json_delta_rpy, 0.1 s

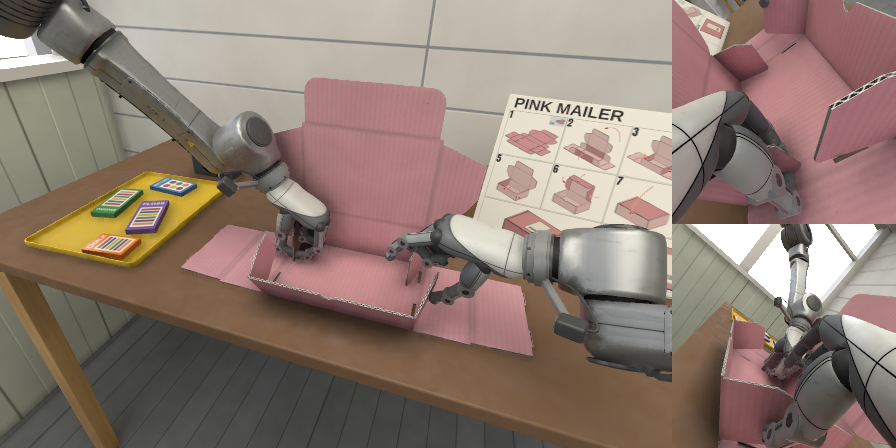R 540 -193 81, 12 58 -80, 8 80 59, 48, tips 11 6 133, 16 94 135, 7 47 80, -11 43 72. L 605 17 2, -1 5 -100, -18 98 5, 1, tips 16 -30 120, 22 -45 117, 7 -48 68, -11 -47 60. Base. Camera 122 -234 411, 79 31 -52, 38 -92 3

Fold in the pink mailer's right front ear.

{"right": {"position": {"x": -1.2, "y": 14.3, "z": -1.3}, "rotation": {"roll": -0.5, "pitch": 3.3, "yaw": 2.9}, "grip": 0.44}, "left": {"grip": 0.00}}
